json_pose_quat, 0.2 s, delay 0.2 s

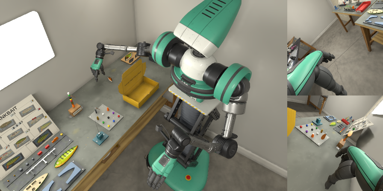R 217 -673 118, 8 16 -98, 93 34 13, 56, tips 14 -2 124, 15 94 125, 6 44 74, -10 40 66, -21 39 59. L 499 195 281, 0 0 -100, -100 0 0, 96, tips 15 12 123, 21 -106 124, 4 -106 125, -13 -107 122, -28 -104 102. Base. Camera 811 474 1230, -45 -51 -73, -72 69 -4
{"right": {"position": [0.217, -0.673, 0.118], "rotation": [0.013, -0.568, -0.818, -0.089], "gripper": 0.056, "thumb": [0.014, -0.002, 0.124], "index": [0.015, 0.094, 0.125], "middle": [0.006, 0.044, 0.074], "ring": [-0.010, 0.040, 0.066], "little": [-0.021, 0.039, 0.059]}, "left": {"position": [0.499, 0.195, 0.281], "rotation": [0.000, 0.707, -0.707, 0.000], "gripper": 0.096, "thumb": [0.015, 0.012, 0.123], "index": [0.021, -0.106, 0.124], "middle": [0.004, -0.106, 0.125], "ring": [-0.013, -0.107, 0.122], "little": [-0.028, -0.104, 0.102]}, "base": [0.000, 0.000, 0.000]}

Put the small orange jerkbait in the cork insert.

{"right": {"position": [0.194, -0.662, 0.113], "rotation": [0.125, -0.731, -0.651, -0.159], "gripper": 0.041, "thumb": [0.015, 0.003, 0.125], "index": [0.016, 0.075, 0.107], "middle": [0.006, 0.043, 0.074], "little": [-0.021, 0.039, 0.058]}, "left": {"position": [0.498, 0.195, 0.281]}}
